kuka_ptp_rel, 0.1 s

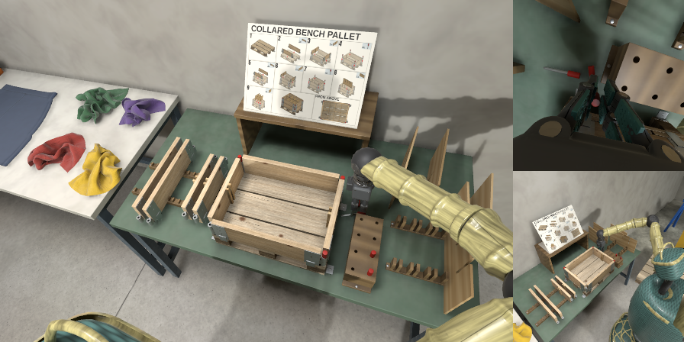R joints 129 50 41 103 -72 -72 137, 735 -359 98, -1 -6 -100, -99 13 0, 14. Torso joints 459. Base. Camera 139 -233 1062, 57 22 -79, 22 -97 -11

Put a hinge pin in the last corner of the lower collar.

PTP_REL {A1 -0.08, A2 -0.10, A3 0.01, A4 -0.08, A5 0.03, A6 0.07, A7 0.00}
GRIP(10.0)
